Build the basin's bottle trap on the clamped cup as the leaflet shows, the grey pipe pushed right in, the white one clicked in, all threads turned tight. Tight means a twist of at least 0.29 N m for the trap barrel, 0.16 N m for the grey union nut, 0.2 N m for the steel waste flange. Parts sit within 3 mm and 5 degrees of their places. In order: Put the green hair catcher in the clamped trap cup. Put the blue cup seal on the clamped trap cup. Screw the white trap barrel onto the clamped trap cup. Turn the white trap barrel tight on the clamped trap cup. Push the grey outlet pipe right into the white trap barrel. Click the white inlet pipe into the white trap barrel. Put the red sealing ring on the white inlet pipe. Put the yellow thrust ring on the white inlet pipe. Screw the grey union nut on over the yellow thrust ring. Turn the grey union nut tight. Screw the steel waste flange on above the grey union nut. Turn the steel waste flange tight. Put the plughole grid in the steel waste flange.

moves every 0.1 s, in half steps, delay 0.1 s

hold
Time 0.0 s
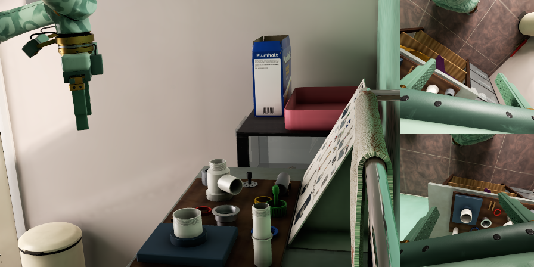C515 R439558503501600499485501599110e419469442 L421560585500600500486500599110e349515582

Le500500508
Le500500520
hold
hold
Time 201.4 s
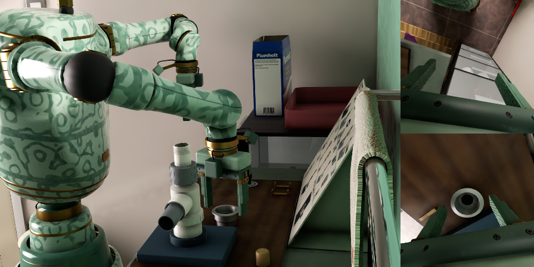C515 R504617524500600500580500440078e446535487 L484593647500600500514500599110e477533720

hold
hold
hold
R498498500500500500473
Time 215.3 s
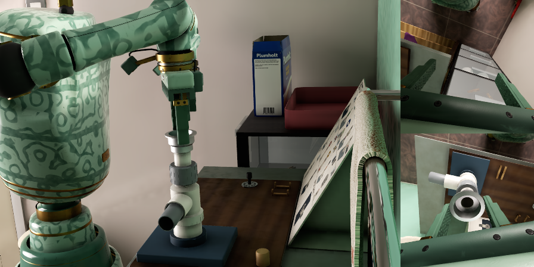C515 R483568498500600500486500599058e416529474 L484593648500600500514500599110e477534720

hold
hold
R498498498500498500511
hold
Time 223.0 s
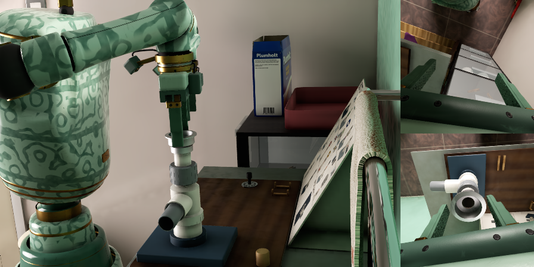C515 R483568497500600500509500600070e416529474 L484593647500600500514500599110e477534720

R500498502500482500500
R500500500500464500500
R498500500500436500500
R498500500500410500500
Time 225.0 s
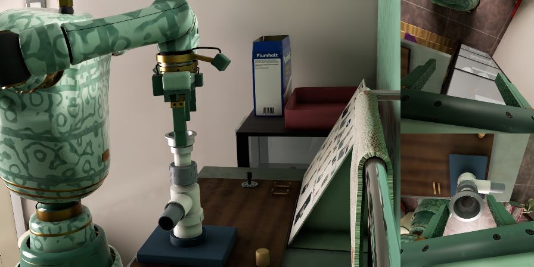C515 R483568498500600500510500400070e415524475 L484593647500600500514500599110e477533720

R498500500500474500500
R500498502500492500485
hold
hold
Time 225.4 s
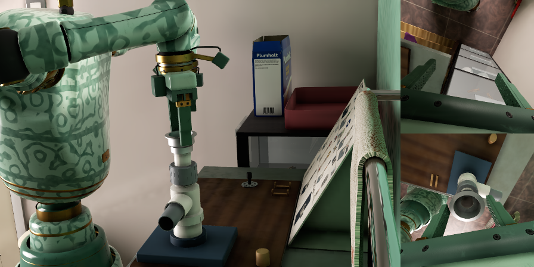C515 R483568498500600500526500404059e415523475 L484593647500600500514500599110e477533720

hold
R498498500500504500500
R498498500500520500495
R498500500500542500500
R498500500500574500500
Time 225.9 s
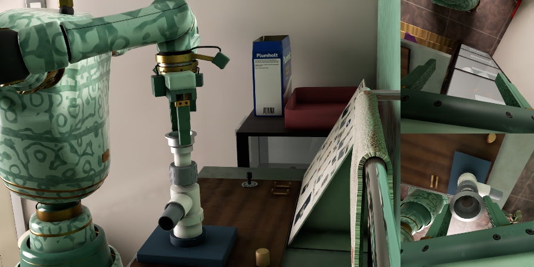C515 R483568498501600500521500402059e415523475 L484593647500600500514500599110e477533720

R498500500500602500500
R498500500500616500500
R498500500500618500500
R498500500500618502500
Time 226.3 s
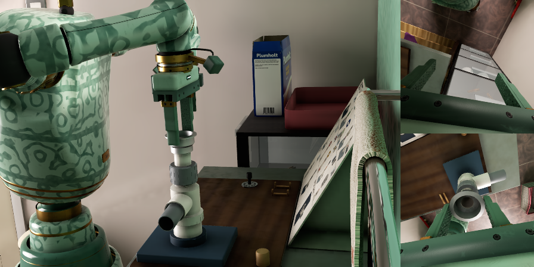C515 R483568498501600500454500411059e415525474 L484593647500600500514500599110e477533720

R498500500500618500500e502500502
R498500500500620500500
R498500500500622500500
R498500500502622500500
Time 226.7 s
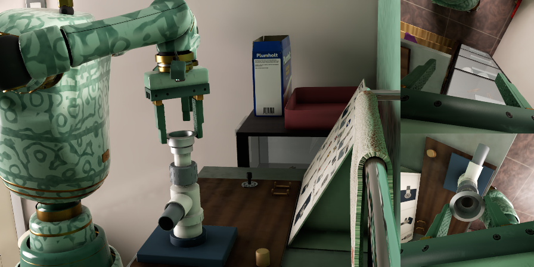C515 R483568498501600500401500490059e415526474 L484593647500600500514500599110e477533720

R498500500502620500500
R500500500500620500500
R500500500500620500500
R498500498500612500500e502500498
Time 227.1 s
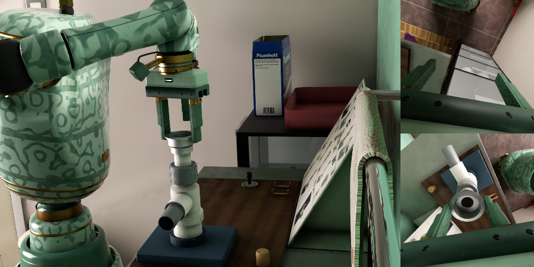C515 R483569498501600500422501562059e416528474 L484593647500600500514500599110e477533720

R498498498500600500500
R500498500500584500500
R500500500500566500500
R500500500500548500500
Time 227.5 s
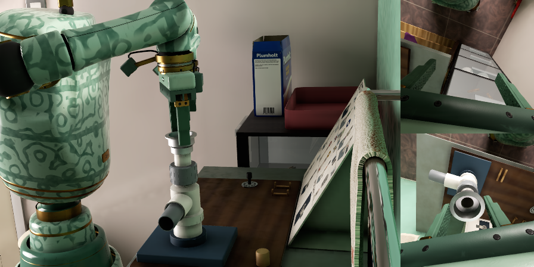C515 R483568498500600500483500598059e416528474 L484593647500600500514500599110e477533720

R498500498500532500494
R498498498500518500500
hold
hold
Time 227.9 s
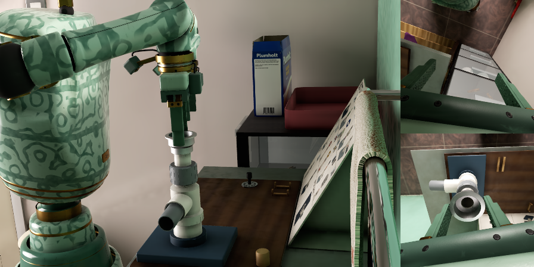C515 R483569498500600500507500600059e416529474 L484593648500600500514500599110e477533720

hold
hold
R500500498500502500511
hold
hold
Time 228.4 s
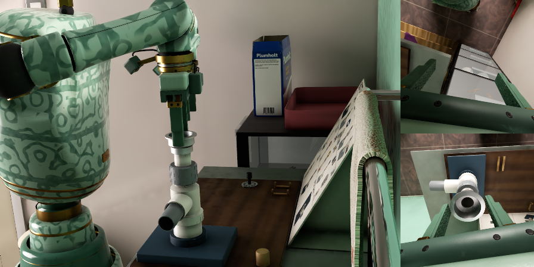C515 R483569498500600500508500600070e416529474 L484593648500600500514500599110e477533720

hold
R498492502
R498482502
R503466508500494500500
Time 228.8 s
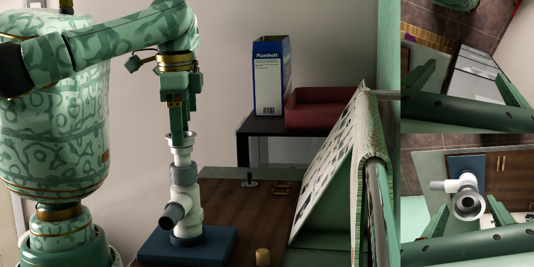C515 R483568498500600500508500600070e416529474 L484593647500600500514500599110e477533720

R510446521500486500500
R520450542500474500500
R530470567500462500500
R538498583500454500500
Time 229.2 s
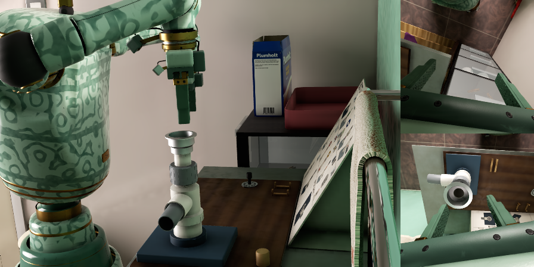C515 R486559504500600500494500600070e421525476 L484593647500600500514500599110e477533720

R540522591500452500500e565490526
R541540593502452498466
R541548593502452498500
R541554591502452500500
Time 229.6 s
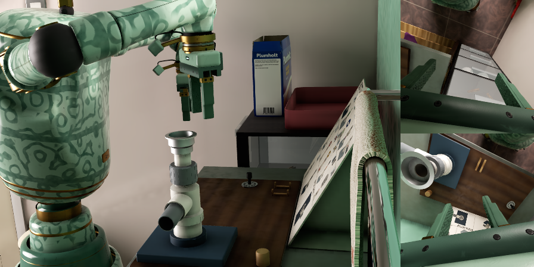C515 R495564523500600500460500592040e434523482 L484593647500600500514500599110e477533720

R540556589500450500500
R538558587502452498500
R538560587502452498500
R538560585502452500500
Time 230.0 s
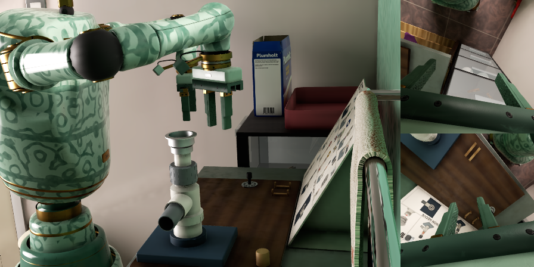C515 R504576542500600500430500572036e449526491 L484593647500600500514500599110e477533720

R538562583500452500500
R538566583500452498500
R536566581502452498500
R535568579502452498500
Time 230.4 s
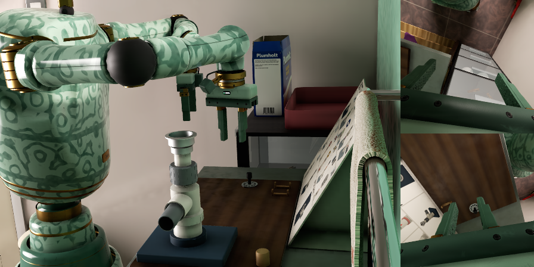C515 R512589560500600499410500543036e462532504 L484593648500600500514500599110e477533720

R535570577502454498500
R533568569500462498500
R528562560500472498500
R520552544502484498500
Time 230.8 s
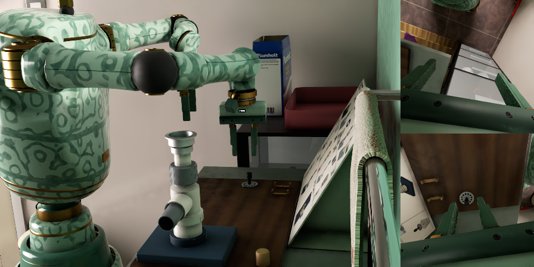C515 R519603575500600499401500513036e471539519 L484593648500600500514500599110e477533720

R513534527502494498500
R507520511500498498500
hold
hold
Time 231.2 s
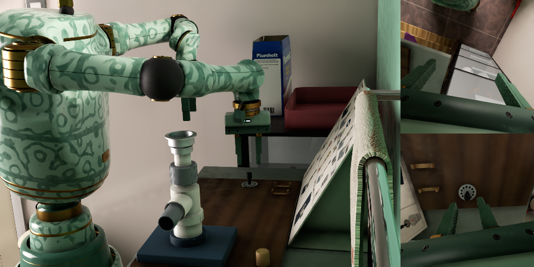C515 R522610581500600500400500508036e474544527 L484593647500600500514500599110e477533720

hold
hold
R498508500
R498520500
R498534500
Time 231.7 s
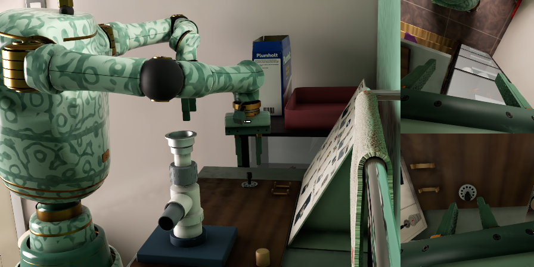C515 R522611581501600500400501508036e474545527 L484593648500600500514500599110e477533720

R498540498
R498534498
R500518500500500500500
hold
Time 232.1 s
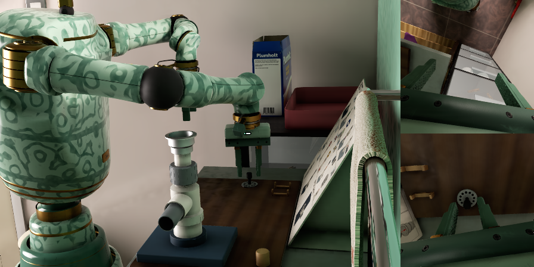C515 R522618580500600500400501508036e473549528 L484593647500600500514500599110e477533720

hold
hold
R500498500500500500472
hold
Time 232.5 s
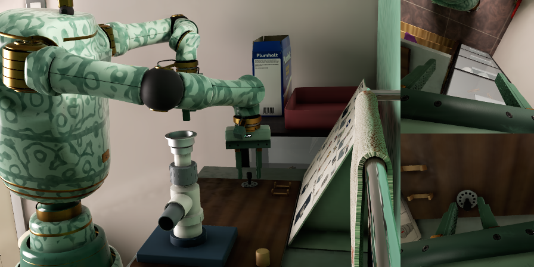C515 R522619580500600500400500508036e473550528 L484593647500600500514500599110e477533720

hold
hold
R498494498
R496486496500500500495
R493466487
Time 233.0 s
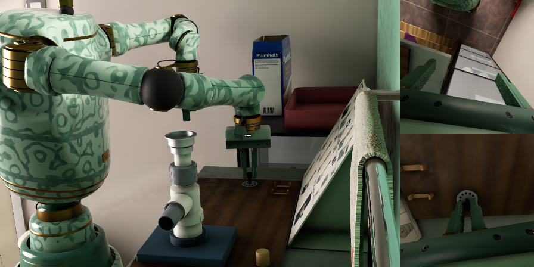C515 R522619580500600500400500508012e473550528 L484593647500600500514500599110e477533720

R487442473
R480424456
R473418442
R468418433
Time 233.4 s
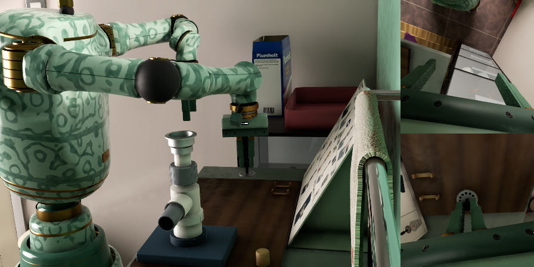C515 R518606573501600500400501508012e470540517 L484593648500600500514500599110e477533720

R465420427
R465426425
R463428423
R463428421
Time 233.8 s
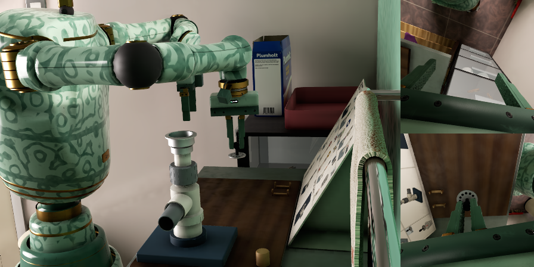C515 R512591560501600500400501508012e464533505 L484593647500600500514500599110e477533720

R462428419
R462432419
R460434417
R460436413
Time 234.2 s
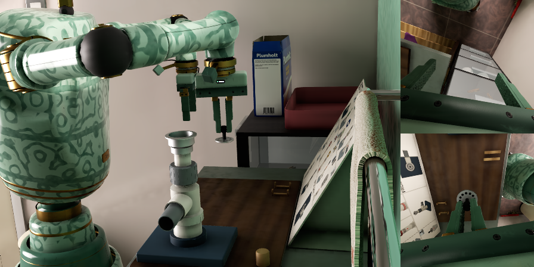C515 R504577543501600500400501508012e451525493 L484593647500600500514500599110e477533720

R460438413
R460440413
R458442412
R457452410
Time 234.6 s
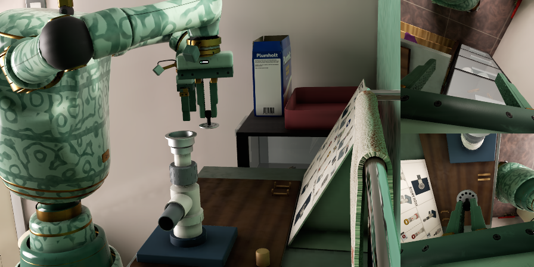C515 R496564525500600501400500508012e437520484 L484593647500600500514500599110e477533720

R457458408e429486474
R458476414
R463498425
R473514444
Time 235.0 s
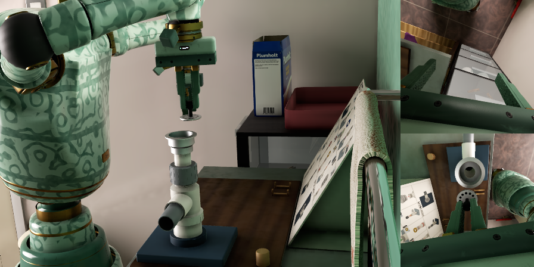C515 R487555506500600501400500508012e422518478 L484593647500600500514500599110e477533720

R485516463
R492512483
R495506494
hold
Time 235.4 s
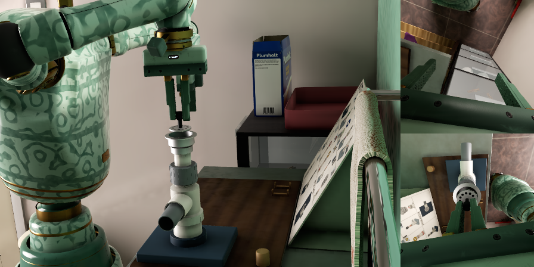C515 R483558498500600501400500508012e416521476 L484593647500600500514500599110e477533720

hold
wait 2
R500500500
R502504502
R502508502498500498500
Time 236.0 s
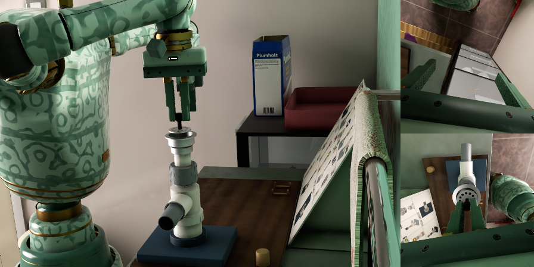C515 R483559498500600500400500508012e416521475 L484593647500600500514500599110e477533720

R500514502
R498520500
R498522500
R500522500
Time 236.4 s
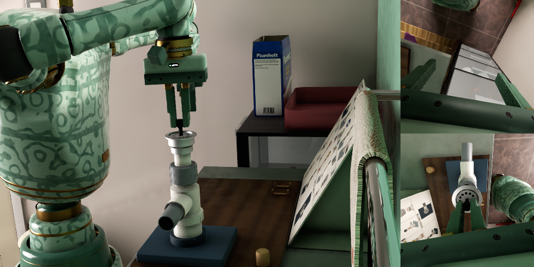C515 R483563498501600499400501508012e416523475 L484593647500600500514500599110e477533720

R500514500
R498508500
hold
hold
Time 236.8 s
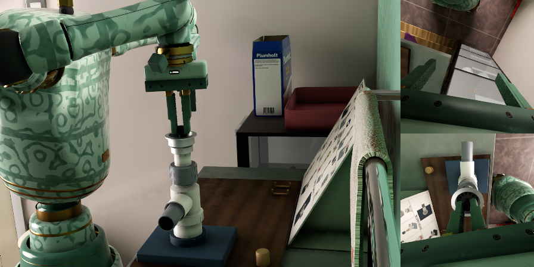C515 R484565498501600499400501508012e416524475 L484593647500600500514500599110e477533720

R500500500
R500500500500500500514
hold
R498498500
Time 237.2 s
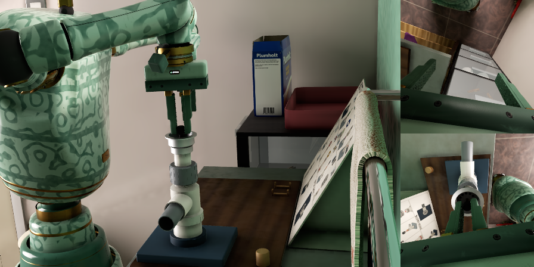C515 R484565498501600500400501508026e416524475 L484593647500600500514500599110e477533720

hold
hold
R500490500
R498480500
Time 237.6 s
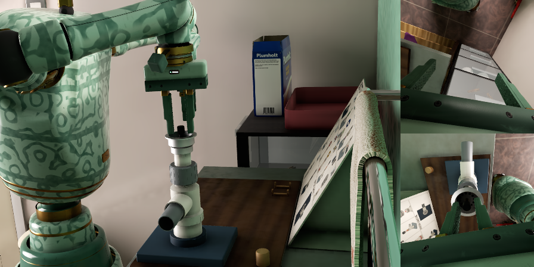C515 R483565498501600500400501508026e416524475 L484593647500600500514500599110e477533720

R494456499
R484438497500500500540
R461430496500500500540
R439436494500500502540
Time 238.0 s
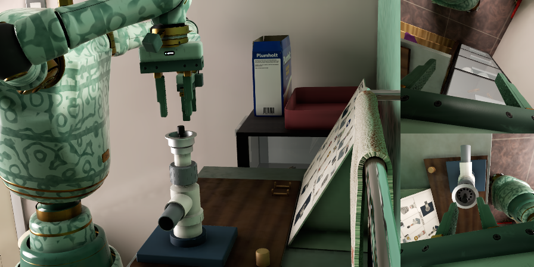C515 R481555498501600500400501508050e415521475 L484593647500600500514500599110e477533720

R421452489500500502515
R417470488
R431484490
R455492496
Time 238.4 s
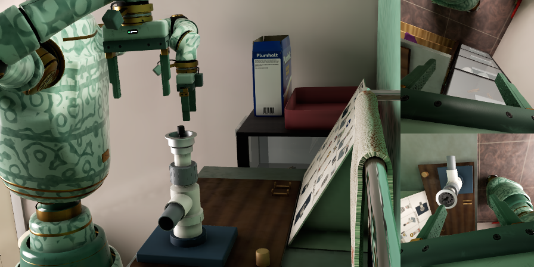C515 R465546495501600500400501508080e405522474 L484593647500600500514500599110e477533720

R480498498
hold
R498500500
hold
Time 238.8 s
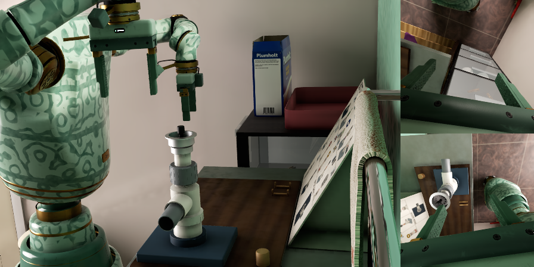C515 R461545495501600500400501508080e401525473 L484593647500600500514500599110e477533720

hold
hold
hold
hold
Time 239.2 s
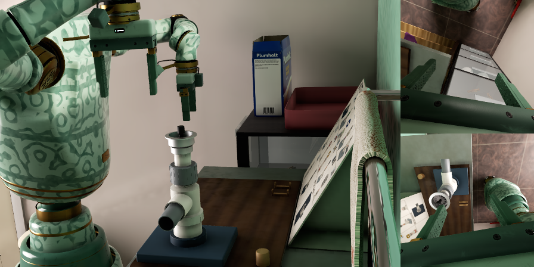C515 R461545495500600500400500508080e401524473 L484593647500600500514500599110e477533720

hold
hold
hold
hold
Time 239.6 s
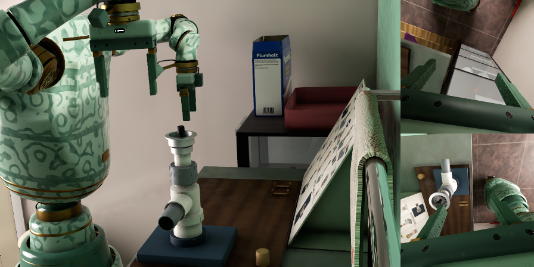C515 R461545495500600500400500508080e401524473 L484593647500600500514500599110e477533720

done
